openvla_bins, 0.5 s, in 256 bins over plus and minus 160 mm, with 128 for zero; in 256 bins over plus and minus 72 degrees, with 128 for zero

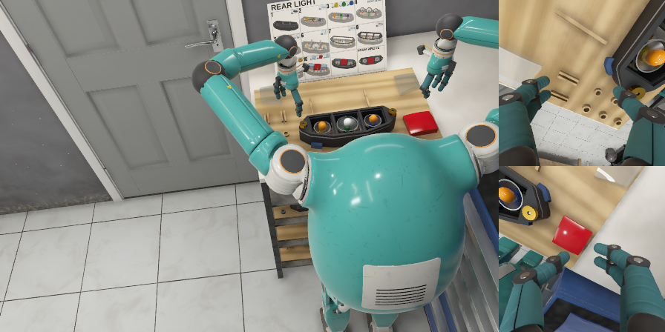R 577 -241 1440, 11 60 79, 77 -56 32, 36, tips 0 -27 145, 12 26 147, -12 26 147. L 137 -214 1558, 12 62 78, 49 64 -59, 95, tips 0 56 146, 12 -55 147, -12 -55 147. Base. Camera 2099, -12 -60 -79

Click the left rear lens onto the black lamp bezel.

173 116 122 128 128 128 73 128 128 128 128 128 128 128 128 128 99 90 175 131 145 149 193 128 128 128 128 128 128 128 128 128 128 128 128
